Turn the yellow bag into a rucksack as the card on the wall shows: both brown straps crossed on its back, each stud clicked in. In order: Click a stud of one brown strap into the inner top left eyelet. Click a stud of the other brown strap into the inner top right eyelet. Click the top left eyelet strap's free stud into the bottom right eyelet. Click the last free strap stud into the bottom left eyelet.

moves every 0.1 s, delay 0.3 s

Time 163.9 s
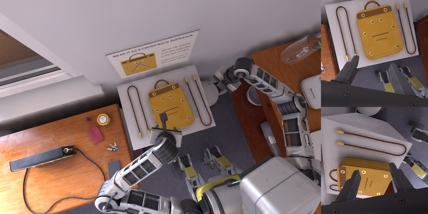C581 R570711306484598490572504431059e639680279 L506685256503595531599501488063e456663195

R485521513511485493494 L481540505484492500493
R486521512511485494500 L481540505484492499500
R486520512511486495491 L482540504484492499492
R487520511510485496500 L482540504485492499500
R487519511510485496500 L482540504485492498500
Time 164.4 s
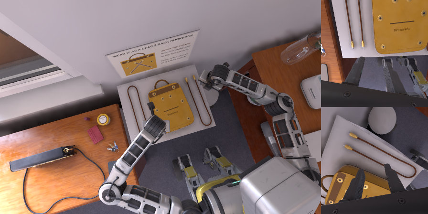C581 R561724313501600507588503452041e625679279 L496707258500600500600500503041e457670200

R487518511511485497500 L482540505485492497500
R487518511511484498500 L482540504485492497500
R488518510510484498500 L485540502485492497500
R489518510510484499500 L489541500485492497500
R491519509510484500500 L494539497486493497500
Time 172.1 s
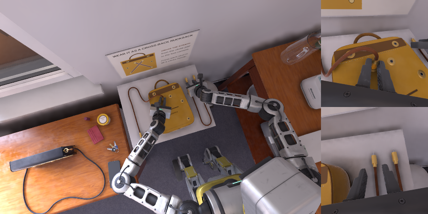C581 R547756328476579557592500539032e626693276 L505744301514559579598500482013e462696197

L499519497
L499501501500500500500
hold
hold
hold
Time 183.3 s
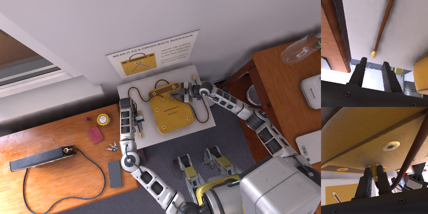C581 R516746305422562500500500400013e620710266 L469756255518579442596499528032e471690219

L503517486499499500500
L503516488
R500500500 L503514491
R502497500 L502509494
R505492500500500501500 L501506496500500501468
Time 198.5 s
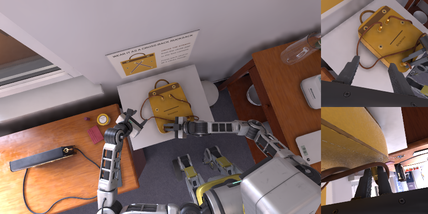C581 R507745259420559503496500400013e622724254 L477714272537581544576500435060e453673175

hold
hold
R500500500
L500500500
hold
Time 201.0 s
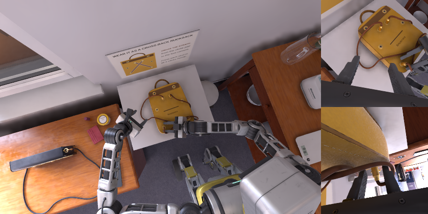C581 R506745259419559503496500400031e622724254 L477715272538581544576500435060e453673175

R506492500500500501505
R509487500
R514483500500500499500
R521477502500501497500
R527475506500502496506
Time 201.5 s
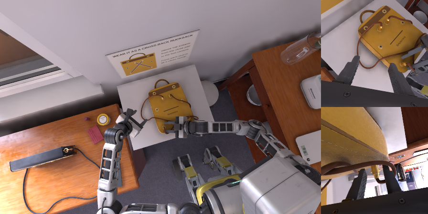C581 R508743259419559503496500400036e623724254 L477715272538581544576500435060e453673175

R532476511500502495500
R536478516499502494506
R540481520499503493500
R542484522499503492506
R542484523499503492500
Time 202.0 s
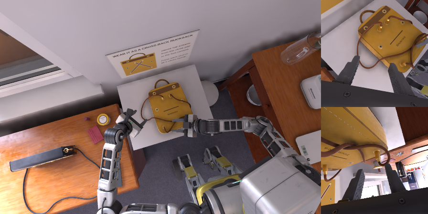C581 R520732261422563505494501400042e631720259 L477715272538581544576500435060e453673175

R542484523499503492506
R542484523499504492500
R541485523499504492500
R538486522499503493500
R533487518499502494500
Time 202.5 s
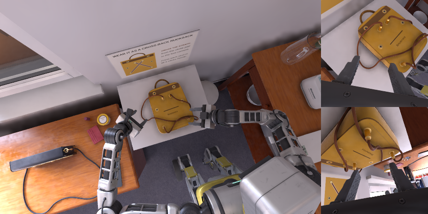C581 R542722273432573508488500401060e646711266 L477715272538581544576500435060e453673175

R525490514499502495500
R516494509499501496500
R508497505
hold
hold
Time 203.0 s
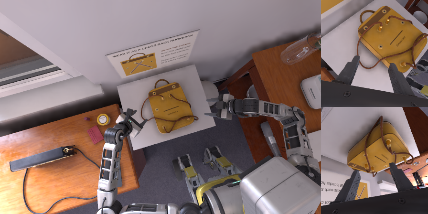C581 R561715283442581511482500402060e658702268 L477715272538581544576500435060e453673175

hold
hold
hold
hold
hold
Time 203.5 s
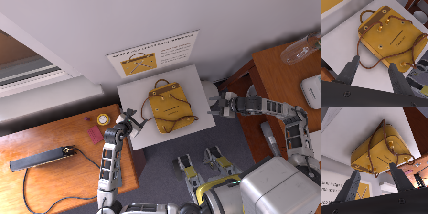C581 R563714284443582510482500402060e659701268 L477715272538581544576500435060e453673175

hold
hold
hold
hold
hold
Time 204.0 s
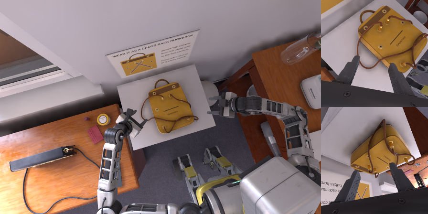C581 R563714284443582510482500402060e659701268 L477715272538581544576500435060e453673175

done
